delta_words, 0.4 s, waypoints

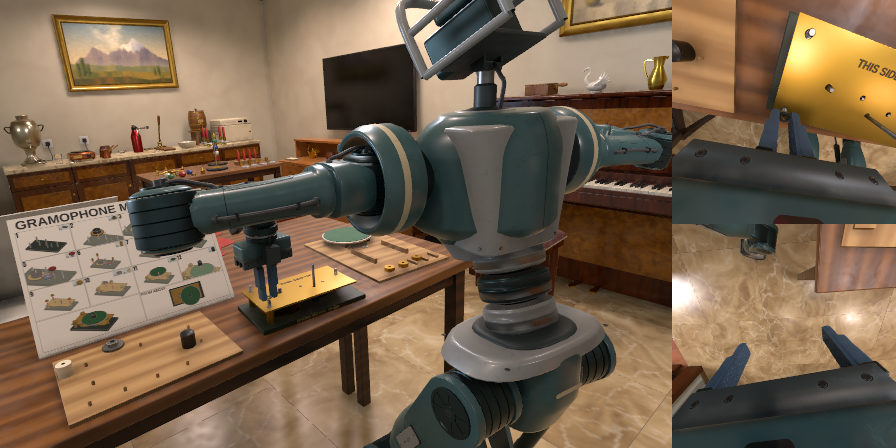R 478 298 1155, 0 100 -1, -73 1 68, 101. L -169 388 834, 0 100 0, 80 0 61, 14. Base. Camera 1272, -2 28 96, 100 6 0

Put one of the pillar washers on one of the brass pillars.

R right 0 L down 6 close 3 B500500500
